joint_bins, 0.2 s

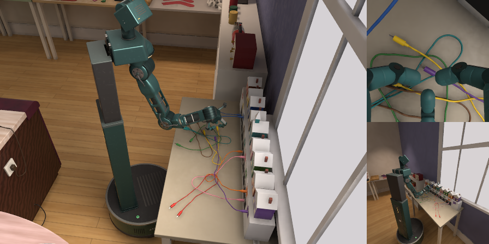R joints 37 16 108 60 -112 93, 473 -136 107, 37 8 -93, -26 -95 -19, 21, tips 0 -19 136, 16 10 137, -16 9 136. Torso joints 644. Base. Camera -176 -1266 1309, 26 69 -67, 94 -34 2

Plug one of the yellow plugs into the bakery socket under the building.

128 148 65 151 133 127 37 128 128 128 128 128 128 128 128 128 128 128 128 128
